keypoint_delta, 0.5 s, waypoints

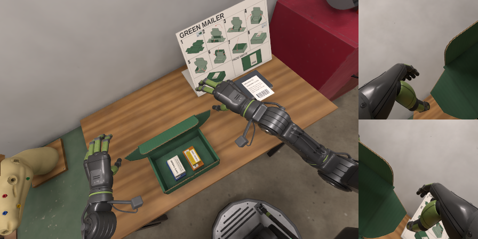R 12 525 350, -55 67 50, -50 -74 45, 78, tips 15 0 124, 24 93 126, 7 93 125, -10 40 66, -21 39 59. L -311 525 179, -15 66 73, 14 75 -65, 78, tips 15 0 124, 21 -93 125, 4 -93 125, -13 -93 122, -27 -95 107. Base. Camera 729, -15 88 46, 99 17 0

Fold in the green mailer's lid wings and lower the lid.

R489498507506500506508491514t500500500i500500500m501500500r500500500l500500500 L497501511500504498497497503i500500500m500499500r500499500l500499500 B500500500
